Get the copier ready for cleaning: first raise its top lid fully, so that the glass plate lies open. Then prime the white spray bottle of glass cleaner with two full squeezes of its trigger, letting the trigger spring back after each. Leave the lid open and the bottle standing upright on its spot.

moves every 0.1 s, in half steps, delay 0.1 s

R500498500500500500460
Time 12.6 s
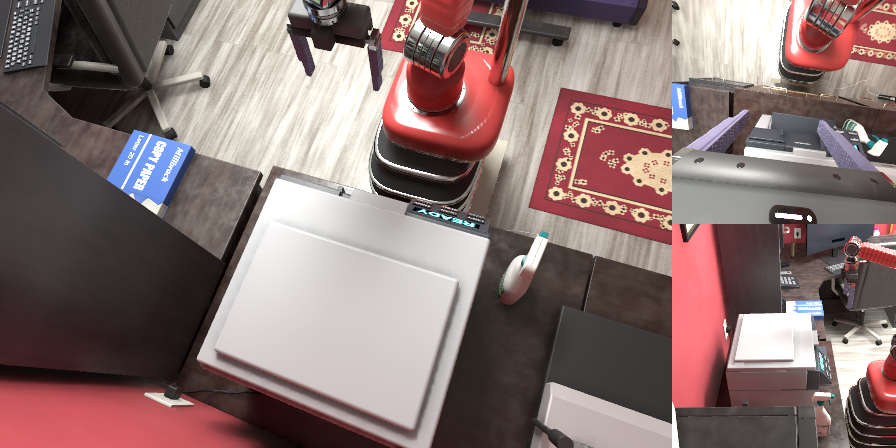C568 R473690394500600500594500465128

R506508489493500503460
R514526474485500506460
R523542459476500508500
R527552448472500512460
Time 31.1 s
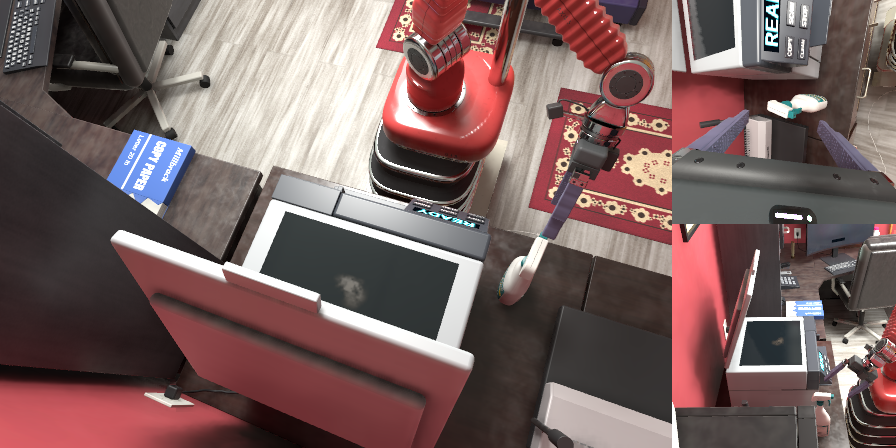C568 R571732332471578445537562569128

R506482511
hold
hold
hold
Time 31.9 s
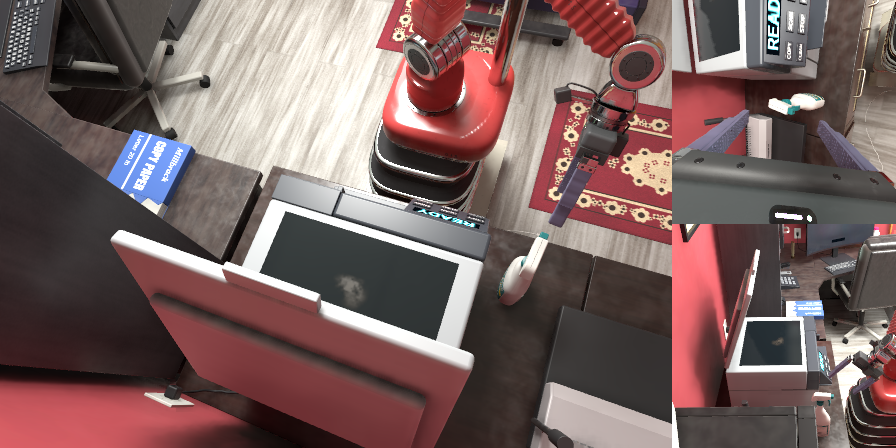C568 R573728335471579445537562569128

hold
hold
hold
hold
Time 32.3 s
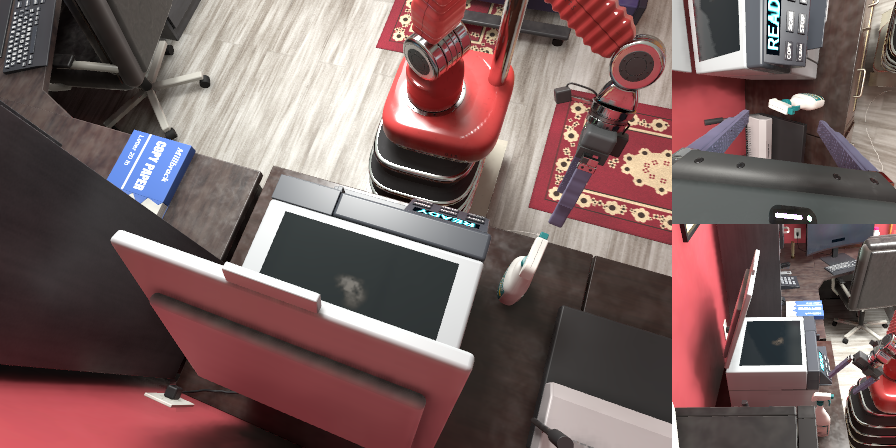C568 R573728335471579445537562569128

done
